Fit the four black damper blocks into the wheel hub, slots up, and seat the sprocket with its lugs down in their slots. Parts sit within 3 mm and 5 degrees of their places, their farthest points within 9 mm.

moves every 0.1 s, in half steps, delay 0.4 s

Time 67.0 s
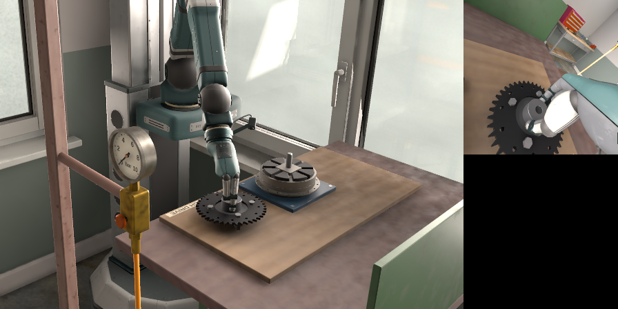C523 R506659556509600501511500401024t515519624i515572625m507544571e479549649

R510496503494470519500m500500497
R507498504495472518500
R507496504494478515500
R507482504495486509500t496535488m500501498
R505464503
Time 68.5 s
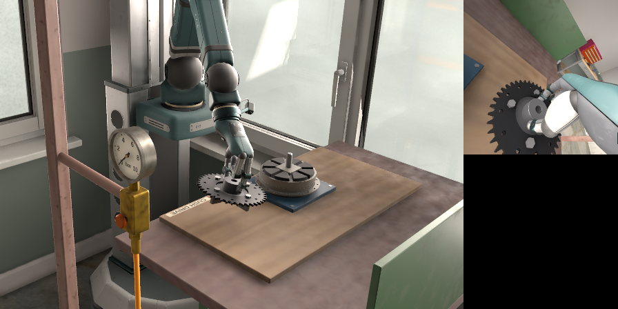C523 R506647556486599493545500411024t513520624i518572626m507545563e478546655

R558448570504500488500
R562450574504500488500
R564450575505498487500
R566450576505498487500
R567452577507498488500
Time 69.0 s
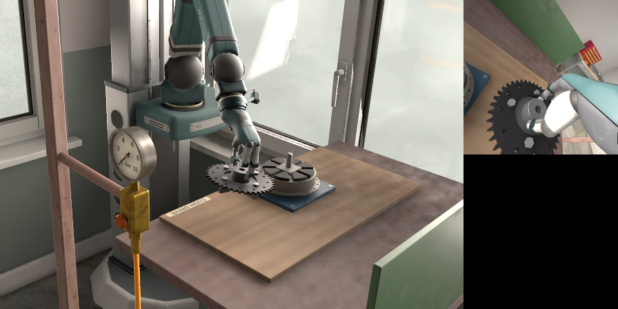C523 R512641562490599493545499411024t514520624i518572626m507546563e478543662

R570456576507496488500
R568466576507496488500
R555492562506496489500
R539516546504498493500
R522518526
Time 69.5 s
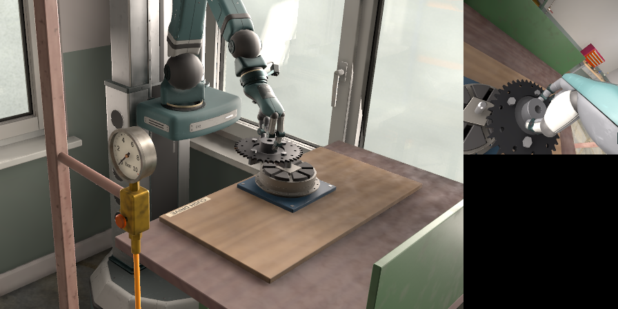C523 R528630581500600497546497411024t516520624i518572626m507546563e476538677

R510504510501500498500
Rt505536488
hold
hold
hold
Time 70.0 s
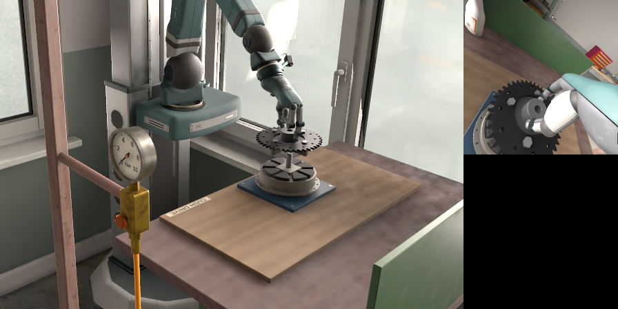C523 R540631595508600501548497412024t516520624i518572626m507546563e475537682

R501492503
hold
hold
R499490502500500500500
hold
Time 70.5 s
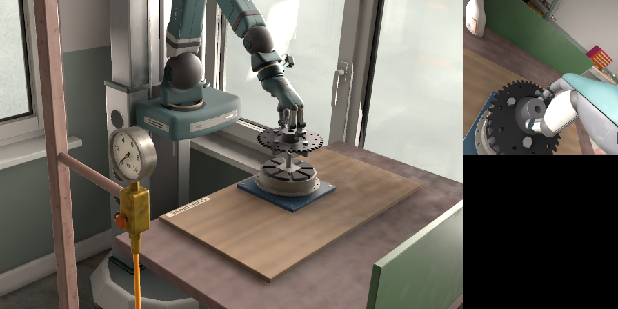C523 R540631595508600501548497412024t517520624i518572626m507546563e475537682

hold
R503502504496494503500
R504514505494486506500t506536488
R503526504496488507500
R502530501498494504500
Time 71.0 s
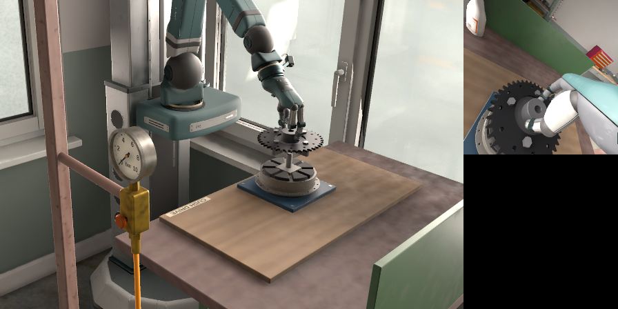C523 R540631595508600501548497412024t517520624i518572626m507546563e475537682

R500528500
R501524503
R499522502
R499522502
R499522502
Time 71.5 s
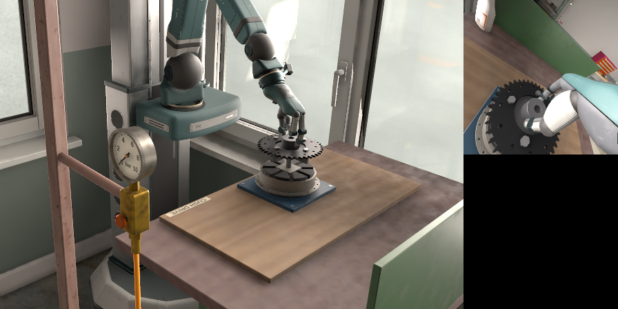C523 R541636595504600499554497416024t520519624i518572626m507546563e477538679

R501518503
R501516503t502536488
hold
hold
R499506502
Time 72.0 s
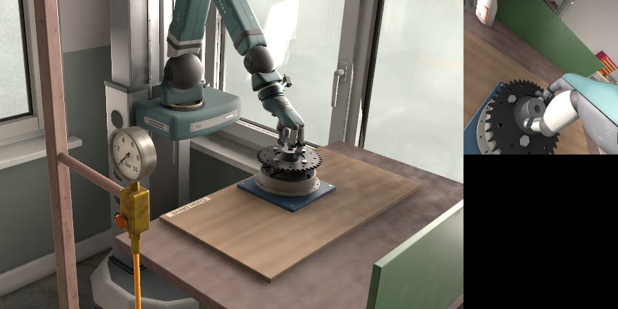C523 R541643595504600499554497416024t520519624i518572626m507546563e480539676

R499500502
R499492502
R499486502t501536488
R499486502
hold
hold
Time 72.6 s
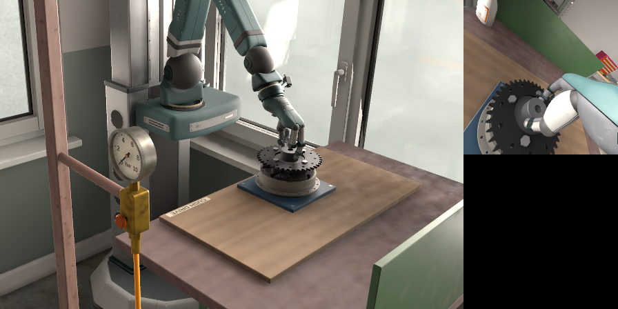C523 R541643595504600499554497416024t519520624i517572626m507546563e480539676

hold
R500492500497496501500
R502494501495492504500
R501500503
R499506502
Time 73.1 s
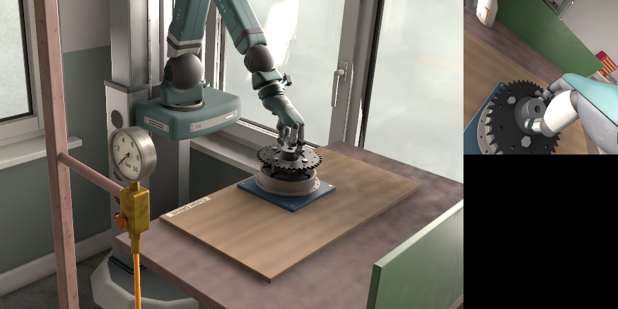C523 R541643595504600499554497416024t518519624i518572626m507546563e479539676

R499510502
R499510502
R499508502
hold
hold
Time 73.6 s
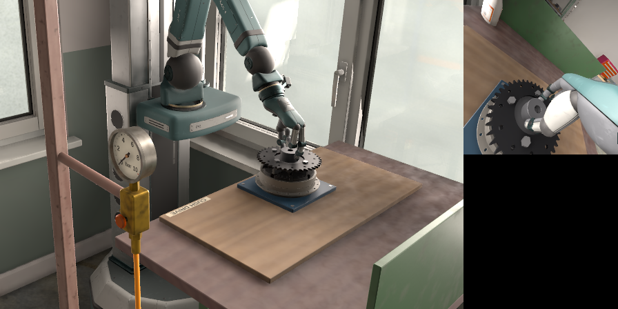C523 R541644595502600497557496418024t518519624i518572626m507546563e480539676

hold
R499506502
R499516502
R498522504
R496524503
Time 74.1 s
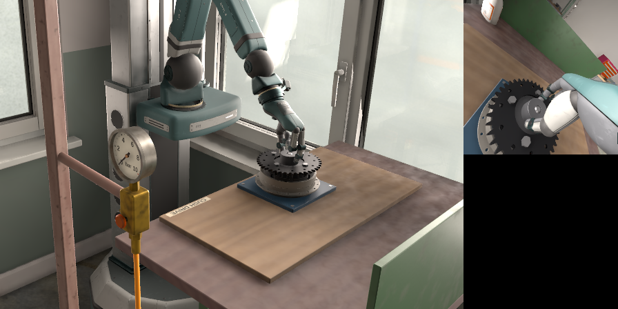C523 R541646595502600497557496418024t518520624i518572626m507546563e480539675

R495530504
R495534504t501535488
R495534504
hold
hold
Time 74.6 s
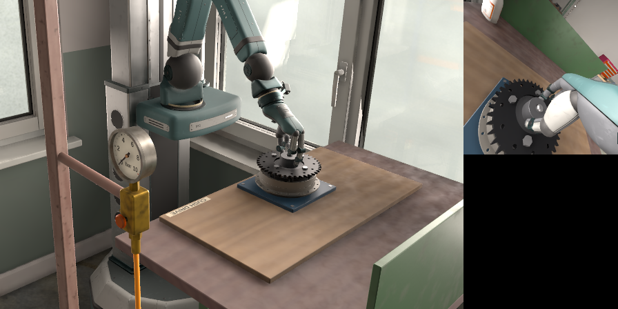C523 R541648595503600497557496418024t518520624i518573626m507546563e481540673

R498522504
R498512504
R499504502
R499504502t501526493i502471491
R499504502t500509498i500490498
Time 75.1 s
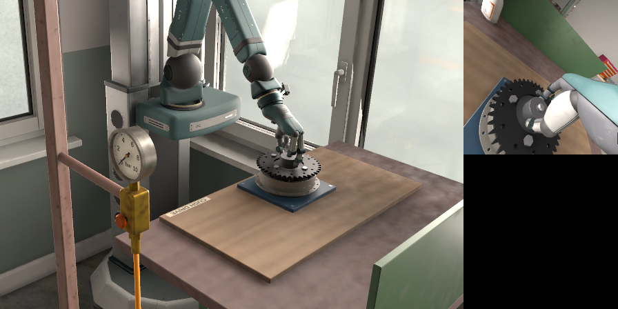C523 R541648595503600496557495418023t517521624i518573626m507546563e482540673

Rt500499500i500501500
R499504502t500497500i500503500
Rt500495500i501504500
Rt499490500i499509499m500499505
Ri498509499m500498507
Rt499494501i498505500m500498507
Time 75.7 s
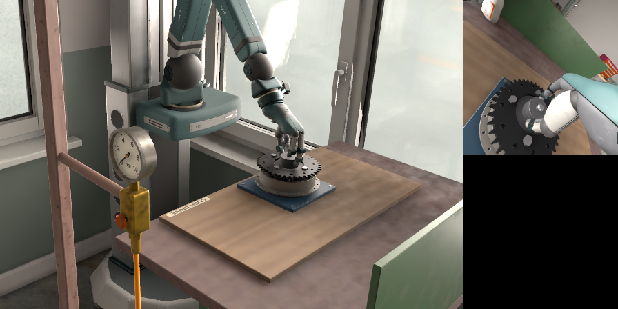C523 R541648595502600497557496418025t517520624i517575626m507546563e481540674

Rt498495501i498500500m500499506
Rt498494501m500500505
R499496502t498488500i500503500
R497468505t497486500i500505500
R493436510t498485499i500504500
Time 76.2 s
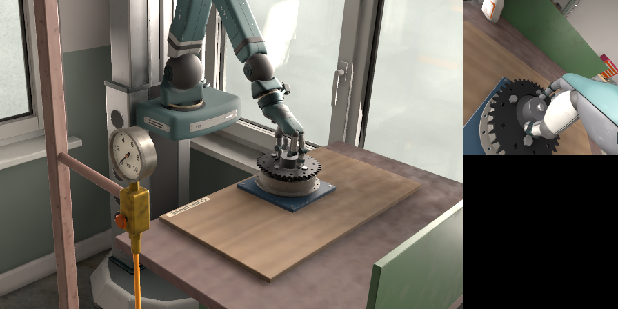C523 R541648595502600497557496418035t517514624i516585625m507544569e481540673

R485416519t499491499
R478418529t501501500
R469434540t501505500
R466454545
R477476531t500503500
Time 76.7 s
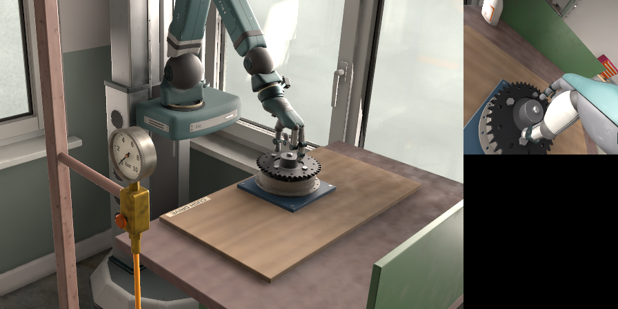C523 R540642596502600497557496418048t514503625i515588625m507544574e478538678

hold
hold
hold
hold
hold
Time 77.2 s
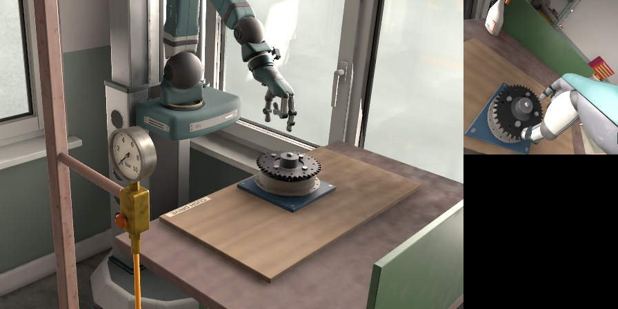C523 R534627605502600497557496418046t515505624i515588625m507544574e468537693

hold
R501500498
hold
hold
hold
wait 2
